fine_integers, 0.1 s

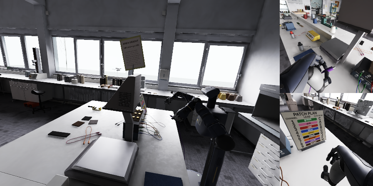R 459 -360 224, 30 37 -88, 64 -76 -10, 7, tips 18 31 106, 18 63 108, 7 43 74, -10 40 66, -21 38 59. L 437 330 352, 55 -34 -77, -41 -91 10, 1, tips 18 -34 106, 19 -56 107, 6 -45 62, -10 -43 56, -22 -42 51. Base. Camera 551 1227 761, 18 -95 -25, -98 -20 7
45927,-35992,22368,-26590,-9399,-6096,682,1768,3119,10594,1779,6257,10763,655,4345,7376,-963,4014,6565,-2096,3847,5914,43733,32979,35159,26967,-5303,9329,117,1791,-3440,10604,1902,-5632,10732,636,-4481,6242,-1041,-4331,5551,-2206,-4182,5080,0,0,0

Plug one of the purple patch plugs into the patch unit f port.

45845,-36255,22276,-26570,-9391,-6112,672,1734,3122,10593,1799,6245,10749,652,4356,7398,-968,4004,6566,-2068,3850,5914,43825,32783,35152,26991,-5310,9316,0,1918,-4269,10273,2041,-4759,10210,638,-4488,6242,-1063,-4364,5528,-2149,-4130,5109,0,0,-972
